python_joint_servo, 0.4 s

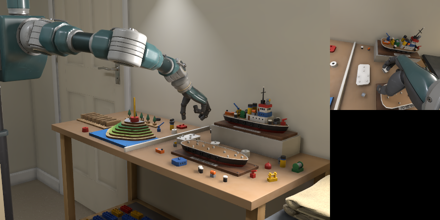R joints 68 83 -86 104 56 -43 71, 528 -402 927, 9 24 -97, 87 -48 -4, 55, tips 15 11 124, 24 82 126, 6 82 125, -10 40 66, -21 39 59. Torso joints 732. Base. Camera -616 -1377 1279, 70 69 -21, 70 -71 0
arm.servo_j([1.191, 1.447, -1.504, 1.807, 0.971, -0.756, 1.236])
arm.gripper.move(0.055)
arm.move_thumb(0.015, 0.011, 0.124)
arm.move_index(0.024, 0.082, 0.126)
arm.move_middle(0.006, 0.082, 0.125)
arm.move_ring(-0.010, 0.040, 0.066)
arm.move_little(-0.021, 0.039, 0.059)
torso.move(0.732)
base.move(0.000, 0.000, 0.000)

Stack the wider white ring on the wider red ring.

arm.servo_j([1.311, 1.397, -1.591, 1.546, 1.014, -0.814, 1.256])
arm.gripper.move(0.056)
arm.move_index(0.024, 0.081, 0.126)
arm.move_ring(-0.010, 0.041, 0.066)
arm.move_little(-0.021, 0.039, 0.060)
